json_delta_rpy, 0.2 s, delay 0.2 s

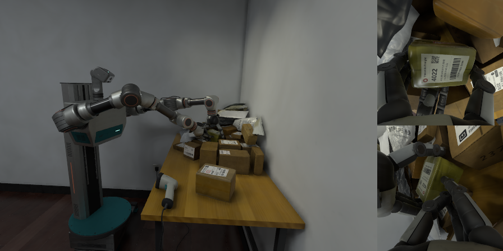R 754 215 142, 52 70 -49, 8 -61 -79, 0, tips 0 26 136, 23 10 155, 0 33 156, -23 9 155. L 782 251 134, 11 11 -99, 93 -37 6, 115, tips 0 71 145, 23 -60 147, 0 -62 147, -23 -63 147. Base. Camera 987 -1008 474, -29 93 -21, 95 30 2

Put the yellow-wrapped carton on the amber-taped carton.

{"right": {"position": {"x": -6.9, "y": -11.8, "z": 17.3}, "rotation": {"roll": -0.1, "pitch": -0.4, "yaw": 0.4}, "thumb": {"thumb_x": 0.0, "thumb_y": 0.0, "thumb_z": -1.0}, "index": {"index_x": 0.0, "index_y": 0.2, "index_z": 0.1}}, "left": {"position": {"x": -6.9, "y": -12.2, "z": 18.1}, "grip": 0.79}}
